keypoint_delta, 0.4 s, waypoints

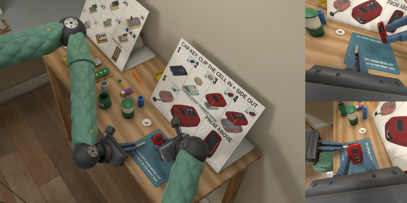R 43 1032 688, -42 71 57, 81 1 58, 39. L -62 1082 709, 69 53 50, 59 -1 -80, 8. Base. Camera 1116, 1 76 65, 100 -1 0

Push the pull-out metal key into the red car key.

R499499501506501504494500496 L530413576465565394477578389 B500500500
